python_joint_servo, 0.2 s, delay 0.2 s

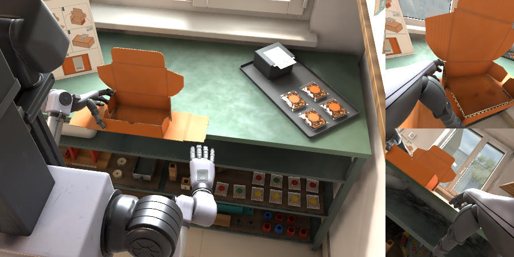R joints -19 1 120 27 -22 -26, 477 -232 777, 68 12 -72, 71 13 69, 96, tips 15 -12 123, 26 106 124, 5 106 125, -16 106 122, -40 101 103. L joints 26 -3 91 33 -77 20, 622 107 836, -4 -70 -72, -100 2 4, 96, tips 12 20 118, 29 -136 104, 5 -135 114, -16 -107 120, -41 -108 99. Torso joints 357. Base. Camera -281 -364 1866, 64 12 -76, 16 -99 -2
right.servo_j([-0.333, 0.021, 2.090, 0.474, -0.382, -0.450])
right.gripper.move(0.096)
right.move_thumb(0.015, -0.012, 0.123)
right.move_index(0.026, 0.106, 0.124)
right.move_middle(0.005, 0.106, 0.125)
right.move_ring(-0.016, 0.106, 0.122)
right.move_little(-0.040, 0.101, 0.103)
left.servo_j([0.459, -0.051, 1.592, 0.574, -1.340, 0.349])
left.gripper.move(0.096)
left.move_thumb(0.012, 0.020, 0.118)
left.move_index(0.029, -0.136, 0.104)
left.move_middle(0.005, -0.135, 0.114)
left.move_ring(-0.016, -0.107, 0.120)
left.move_little(-0.041, -0.108, 0.099)
torso.move(0.357)
base.move(0.000, 0.000, 0.000)

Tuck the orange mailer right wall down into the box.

right.servo_j([-0.233, -0.013, 1.936, 0.383, -0.391, -0.410])
right.move_thumb(0.015, -0.011, 0.123)
right.move_middle(0.005, 0.106, 0.126)
right.move_ring(-0.017, 0.106, 0.122)
right.move_little(-0.039, 0.101, 0.104)
left.servo_j([0.458, -0.049, 1.571, 0.573, -1.357, 0.370])
left.move_thumb(0.012, 0.018, 0.119)
left.move_ring(-0.016, -0.108, 0.120)
left.move_little(-0.042, -0.110, 0.097)
